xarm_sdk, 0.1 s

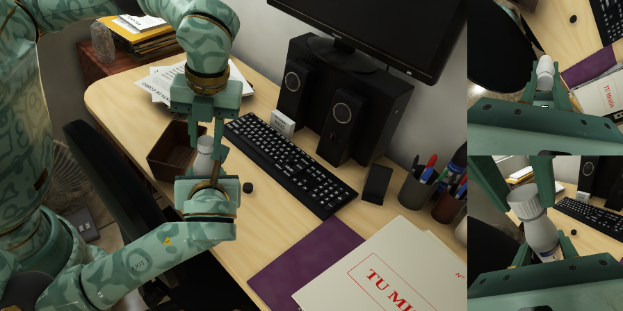R 546 -44 224, -16 88 -45, 98 18 0, 47. L 546 -51 316, 0 0 -100, 100 -2 0, 31. Camera 620 -566 769, -3 73 -68, 99 10 6
right.set_servo_cartesian([546.3, -44.1, 223.6, 179.8, -63.5, 100.5])
right.set_gripper_position(364)
left.set_servo_cartesian([546.3, -51.5, 315.8, -179.7, -0.1, 88.7])
left.set_gripper_position(237)

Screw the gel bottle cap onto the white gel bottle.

right.set_servo_cartesian([546.7, -45.6, 226.3, 180.9, -64.3, 99.5])
right.set_gripper_position(285)
left.set_servo_cartesian([546.3, -51.0, 314.2, -179.7, -0.1, 61.2])
left.set_gripper_position(160)
